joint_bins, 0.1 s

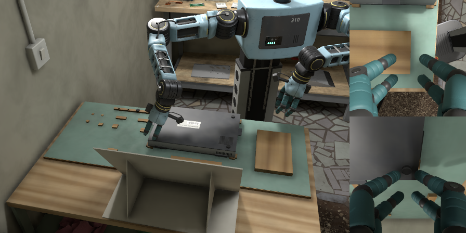R joints 66 91 -80 98 69 -86 30, 375 -579 74, -13 -35 -93, 94 -33 0, 19, tips 18 -18 131, 19 18 131, -19 14 130, -19 -14 130. L joints 90 14 -89 96 -83 77 -118, 406 -81 152, -10 -25 -96, -94 34 1, 33, tips 18 25 131, 19 -24 131, -19 -24 131, -19 24 131. Torso joints 715. Base. Camera 1406 -591 925, -79 8 -60, 12 99 -3

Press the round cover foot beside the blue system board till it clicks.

128 128 128 128 128 128 128 45 128 128 128 128 128 128 128 128 128 128 128 128 128 128 128 128 128 128 128 74 128 128 128 128 128 128 128 128 128 128 128 128 128 128 128 128
